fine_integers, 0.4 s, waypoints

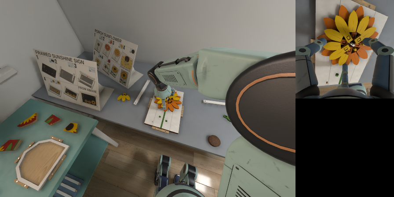R 424 244 51, 21 -18 -96, -27 -96 12, 102, tips 0 -59 147, 50 29 147, -51 31 147. Base. Camera 58 233 574, 53 18 -83, 32 -95 0
42400,24409,5126,29461,-3802,3422,10151,0,-5894,14669,5025,2916,14679,-5072,3059,14697,0,0,0

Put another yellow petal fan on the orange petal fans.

42265,24358,6158,29466,-3832,3525,11439,0,-6283,14668,5427,3117,14679,-6548,3604,14560,1,4,0
